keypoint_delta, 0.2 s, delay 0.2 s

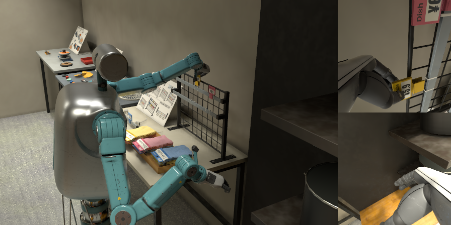R 173 808 1261, 5 67 74, 93 25 -29, 96, tips 15 -12 123, 21 106 124, 4 106 125. L 161 577 2009, -33 61 72, -90 3 -44, 0, tips 15 -38 124, 21 -53 125, 4 -53 125. Base. Camera 1005, 0 37 93, 100 0 0

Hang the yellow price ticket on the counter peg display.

R500500500 L496506500507497506500498501t502489496i499508497m500504498 B500500500
